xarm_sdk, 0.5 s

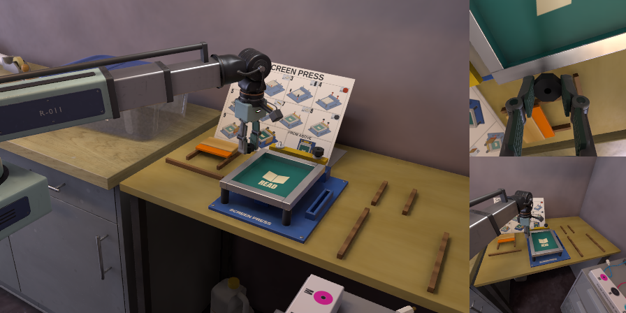R 604 -380 106, 0 1 -100, -96 27 0, 31. Base. Camera -402 -900 644, 78 44 -45, 50 -86 4
arm.set_servo_cartesian([604.4, -379.8, 106.4, -179.9, 0.4, -105.7])
arm.set_gripper_position(275)
base.move(0.0, 0.0, 0.0)

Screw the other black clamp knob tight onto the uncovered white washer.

arm.set_servo_cartesian([706.8, -422.0, 119.3, -179.8, 0.2, -48.7])
arm.set_gripper_position(0)
base.move(0.0, 0.2, 0.0)
